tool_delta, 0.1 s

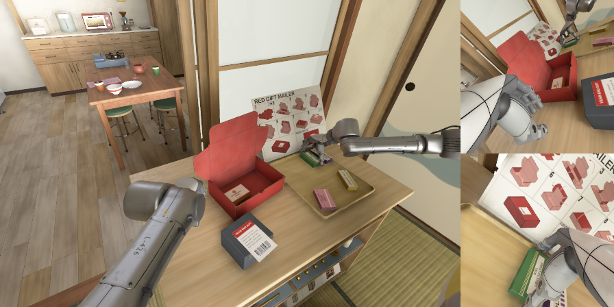R 392 637 823, 0 100 1, -45 -1 89, 104, tips 9 -9 133, 25 111 135, 7 112 135, -11 44 71. L -93 513 414, 5 98 17, -29 18 -94, 30, tips 15 -28 134, 25 -74 136, 6 -73 135, -11 -44 71. Base. Camera 667, 1 60 80, 100 -1 0

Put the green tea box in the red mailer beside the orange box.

R500500504501500500495t501504500i500498500m500495501r500500500 L499499501t500500500i500500500r500500499 B500500500
